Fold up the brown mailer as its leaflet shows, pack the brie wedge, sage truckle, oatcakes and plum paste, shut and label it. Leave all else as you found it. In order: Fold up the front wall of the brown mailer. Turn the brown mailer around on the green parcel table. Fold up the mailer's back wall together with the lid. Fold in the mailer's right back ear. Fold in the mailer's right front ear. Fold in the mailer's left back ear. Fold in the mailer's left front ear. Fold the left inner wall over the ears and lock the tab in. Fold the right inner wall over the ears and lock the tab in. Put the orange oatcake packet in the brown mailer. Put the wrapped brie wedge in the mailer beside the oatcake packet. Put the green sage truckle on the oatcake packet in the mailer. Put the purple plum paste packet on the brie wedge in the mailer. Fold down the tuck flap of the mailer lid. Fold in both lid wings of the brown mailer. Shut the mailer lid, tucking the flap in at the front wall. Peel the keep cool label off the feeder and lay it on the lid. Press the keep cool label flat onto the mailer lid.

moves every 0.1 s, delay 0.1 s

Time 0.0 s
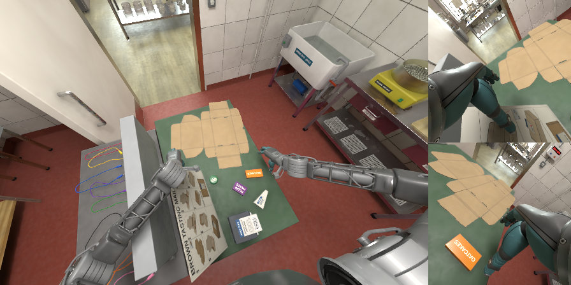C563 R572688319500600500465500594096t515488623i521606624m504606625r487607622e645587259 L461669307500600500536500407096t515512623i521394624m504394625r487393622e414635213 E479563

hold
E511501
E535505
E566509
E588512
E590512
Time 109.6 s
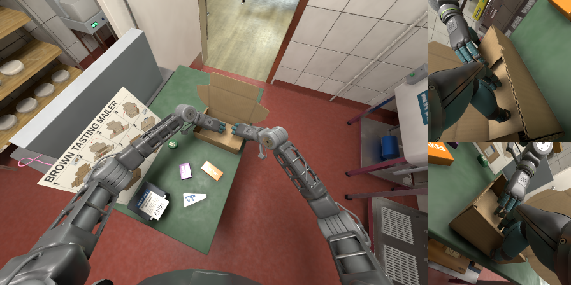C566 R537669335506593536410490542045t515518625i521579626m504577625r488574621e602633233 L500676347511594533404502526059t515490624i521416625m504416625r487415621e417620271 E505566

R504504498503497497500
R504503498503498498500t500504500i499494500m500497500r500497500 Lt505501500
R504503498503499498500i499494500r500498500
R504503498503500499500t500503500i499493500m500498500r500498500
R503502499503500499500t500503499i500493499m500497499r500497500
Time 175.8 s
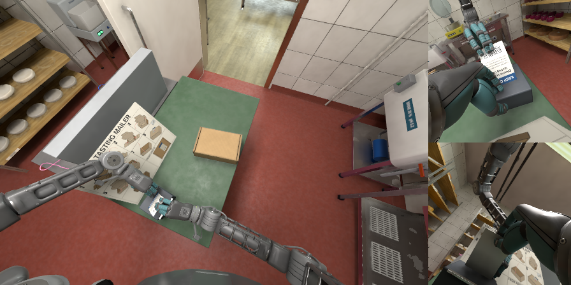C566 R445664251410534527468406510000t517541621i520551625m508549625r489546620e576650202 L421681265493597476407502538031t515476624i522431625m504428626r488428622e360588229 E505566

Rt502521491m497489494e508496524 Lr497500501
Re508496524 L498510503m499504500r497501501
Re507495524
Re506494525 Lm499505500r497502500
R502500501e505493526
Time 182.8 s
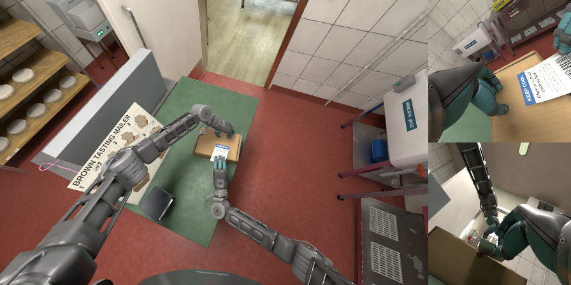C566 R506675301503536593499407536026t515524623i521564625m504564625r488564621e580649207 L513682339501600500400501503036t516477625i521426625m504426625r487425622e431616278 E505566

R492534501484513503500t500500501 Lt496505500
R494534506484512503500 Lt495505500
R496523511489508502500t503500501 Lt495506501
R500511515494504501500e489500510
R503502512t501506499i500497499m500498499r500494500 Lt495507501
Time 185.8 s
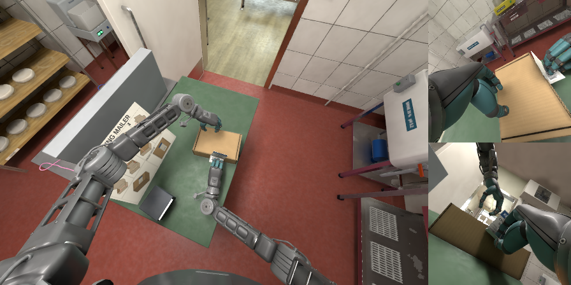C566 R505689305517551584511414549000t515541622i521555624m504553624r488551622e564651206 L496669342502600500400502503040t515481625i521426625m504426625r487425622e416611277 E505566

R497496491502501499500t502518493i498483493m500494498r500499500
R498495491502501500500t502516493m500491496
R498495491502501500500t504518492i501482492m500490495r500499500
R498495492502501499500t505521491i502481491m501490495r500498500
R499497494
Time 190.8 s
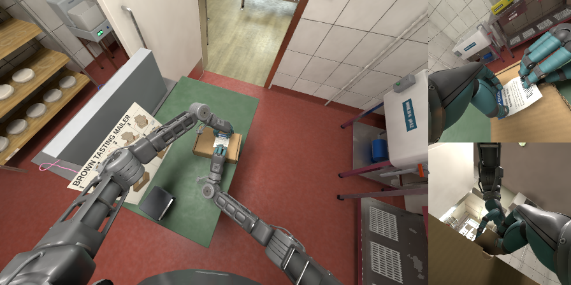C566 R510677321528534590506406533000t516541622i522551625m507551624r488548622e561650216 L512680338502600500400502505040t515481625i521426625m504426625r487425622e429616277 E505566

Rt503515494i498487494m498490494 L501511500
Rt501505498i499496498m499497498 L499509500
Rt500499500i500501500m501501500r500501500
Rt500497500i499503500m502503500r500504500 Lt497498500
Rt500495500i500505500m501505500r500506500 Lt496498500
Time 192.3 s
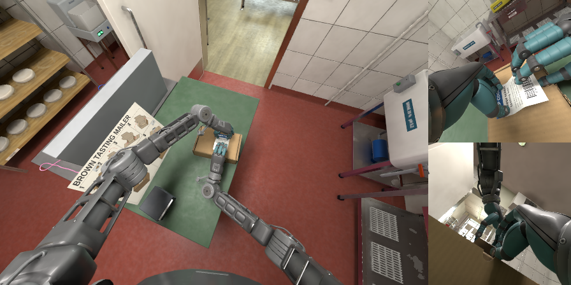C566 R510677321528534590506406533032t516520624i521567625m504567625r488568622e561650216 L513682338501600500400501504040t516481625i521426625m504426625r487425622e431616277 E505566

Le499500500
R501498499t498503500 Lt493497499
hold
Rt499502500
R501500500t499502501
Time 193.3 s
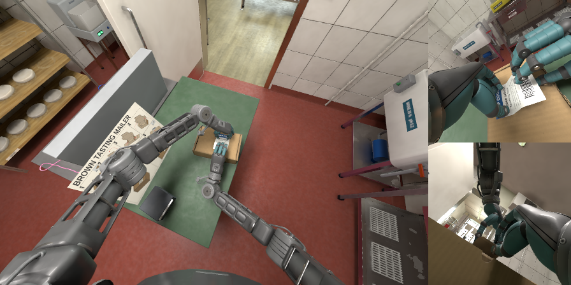C566 R510676321528534590506406533027t515525625i521567625m504567625r488568622e562650217 L513682338501600500400501504040t516481625i521426625m504426625r487425622e430615278 E505566

R498500487t499500499 L499506499t492496499
R496499479
R495498473t500501499
R495496471 Lt497498500
R495495470 Lt499498500
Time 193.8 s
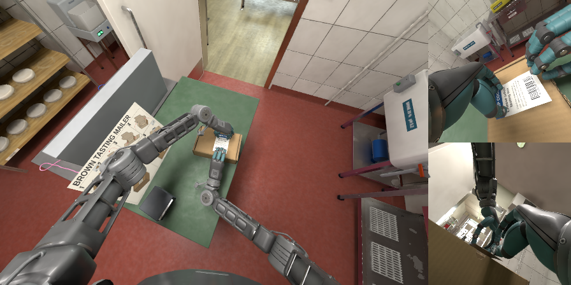C566 R508675312528534590506406534026t514526624i521567625m504567625r488568622e563651212 L513682338501600500400501505038t511479624i521426625m504426625r487425622e430615278 E505566

R494495470e506501484
R495495472e506501486 Lt500499500
R498497483 Lt501499500
R499499493 Lt502499500
R500500499 Lt502499500
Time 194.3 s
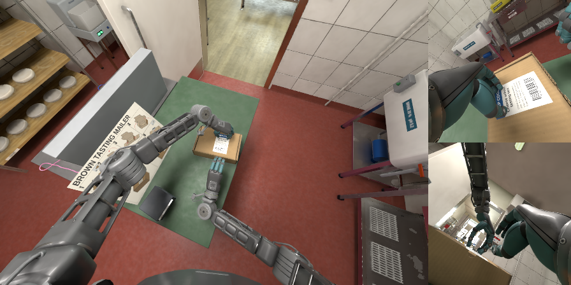C566 R506673300528534590506406534026t514526624i521567625m504567625r488568622e566651204 L513682338501600501400501505038t511479624i521426625m504426625r487425622e430615278 E505566

Lt503500501
hold
Lt503501501
R500501499 Lt504501500
hold
Lt504501500
Lt505501501
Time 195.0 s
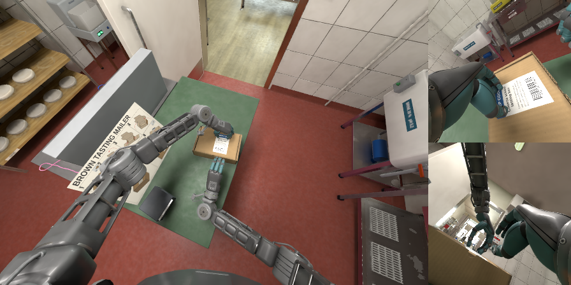C566 R506673300528534590506406533026t514526624i521567625m504567625r488568622e565651204 L513682339501600501400501505039t513480624i521426625m504426625r487425622e430615278 E505566

hold
Lt505501501
L498506494t505501501
L497506489t506501501
R500501498 L496506485
L496506483t506502500
L497506483
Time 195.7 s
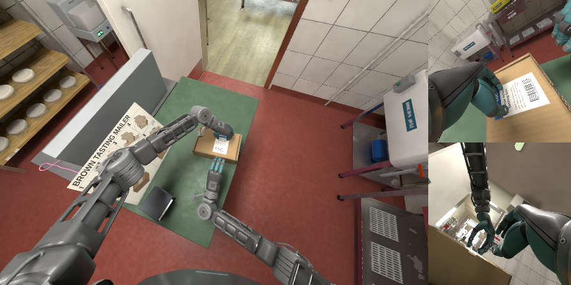C566 R506673300528534590506406533026t514526624i521567625m504567625r488568622e565651204 L512682336501600501400501505039t515480625i521426625m504426625r487425622e428616277 E505566

L497506483
L497505486
hold
hold
hold
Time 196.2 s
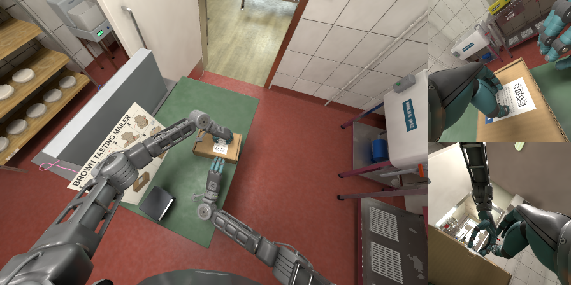C566 R506673300528534590506406533026t514526624i521567625m504567625r488568622e565651204 L511682331501600501400501505040t516481624i521426625m504426625r487425622e423618275 E505566

R509497491494497502500t501493500i500507500m500507500r500507500 L496505488t502501501
R518493483489494503500t501481500i500519500m500519500r500515500 L494505478
R524491477487493503500t500479500i500521500r500520500 L493506472
R523491478487493503500i500514500m500514500r500515500 L492506473t501502500
R522490480487493504500e540487478 L485506482
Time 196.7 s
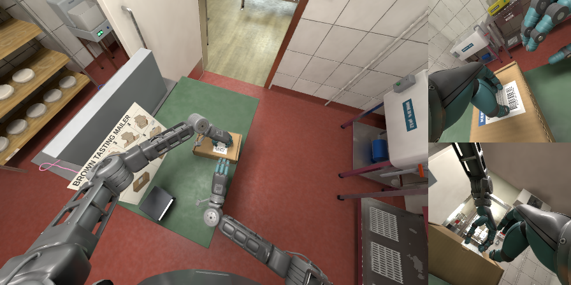C566 R512671295521545587506411545058t515511624i521584625m504583625r487582622e576650196 L510682325502600501400502505040t515481625i521426625m504426625r487425622e418619272 E505566

R522491479487493504500 L479506492
R522491480487493504500 L482505505
R521491481487493503500 L489504514
R518492485490495503500 L497503521t499506501
R513494489493496502500 L501503525t496506501
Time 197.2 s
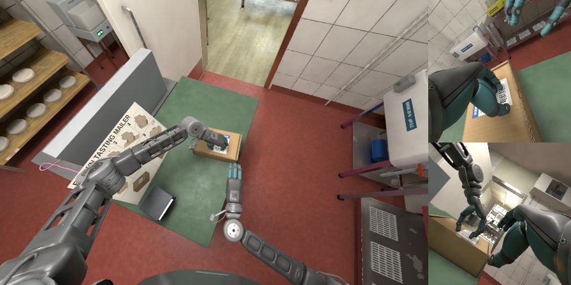C566 R522667284507565575505424565070t515504624i521589625m504589625r487589622e596642185 L504683323502600500400502505037t520478624i521426625m504426625r487425622e413619270 E505566

R506497494496498501500 L503503526t494505501
L504504526t492504501
R500501500 L504504525t491503500
L504504525t490501500
L504504521t490500500
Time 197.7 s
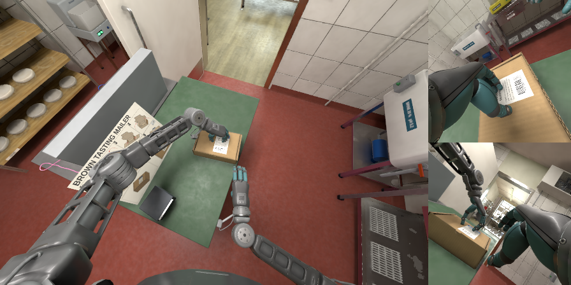C566 R526666281503571571504429570070t515504624i521589625m504589625r487589622e602638183 L506682335501600500400501505042t520483625i521426625m504426625r487425622e423617275 E505566

L502504516t491499499
L500505508t492498499
L499505503m500499500
Lt494498500
Lt495497500
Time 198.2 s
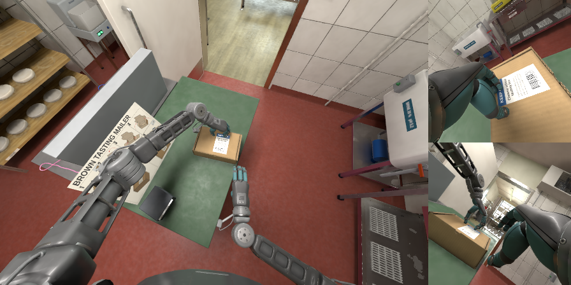C566 R526666281503570571504429570070t515504624i521589625m504589625r487589622e602638183 L507682342501600500400501505042t514483624i521426625m504426625r487425622e430615278 E505566

L499502500
L499486499t497497500e491494503
L497468499t497503499i500493500m500494500r500494500
L488458499t503514500i500485500m500485500r500486500
L476463498t505514500r500487500
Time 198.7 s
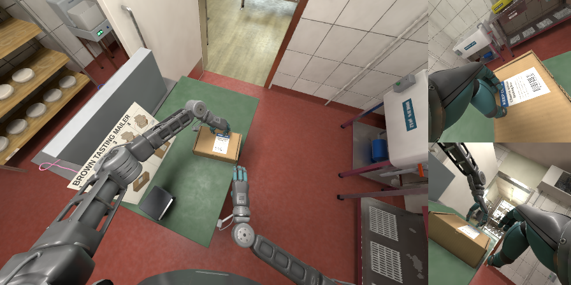C566 R526666281503571571504429570070t515504624i521589625m504589625r487589622e602638183 L507676342501600500400501505042t510481624i521424626m504424625r487424622e426613279 E505566

L466471496
L461477495r500497500
L458480495
L459482494e465491490
L466485496
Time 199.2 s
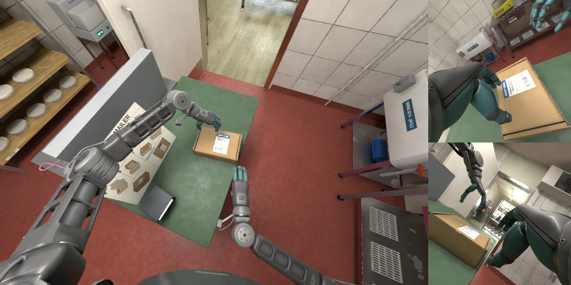C566 R526666281503570571504429570070t515504624i521589625m504589625r487589622e602638183 L491661340502600500400502505069t515495624i521411626m504411625r487410622e409609276 E505566

L475489497
L488494499
L496499500
hold
L500500500
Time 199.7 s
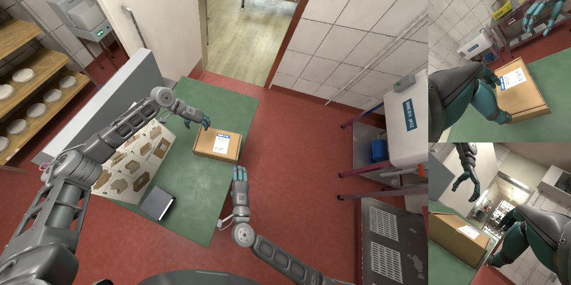C566 R526666281503570571504429570070t515504624i521589625m504589625r487589622e602638183 L480656338502600500400502505069t515495624i521411626m504411625r487410622e400607273 E505566

hold
L500500500
hold
hold
hold
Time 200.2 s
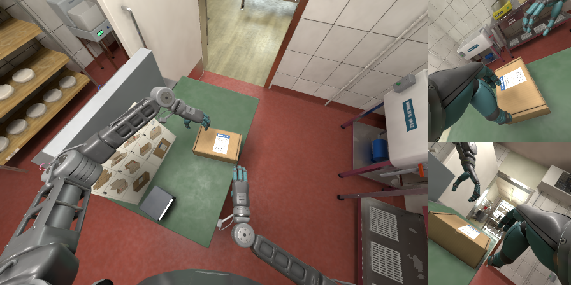C566 R526666281503570571504429570070t515504624i521589625m504589625r487589622e602638183 L480656338502600500400502505069t515495624i521411626m504411625r487410622e400607273 E505566

hold
hold
hold
hold
hold
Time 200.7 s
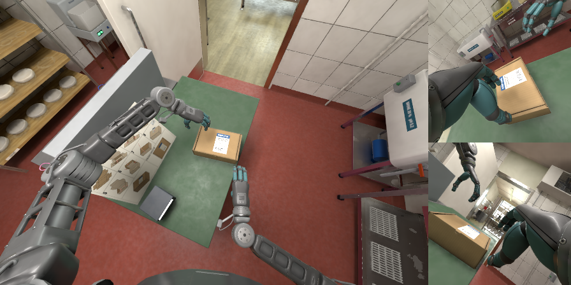C566 R526666281503570571504429570070t515504624i521589625m504589625r487589622e602638183 L480656338502600500400502505069t515495624i521411626m504411625r487410622e400607273 E505566

done
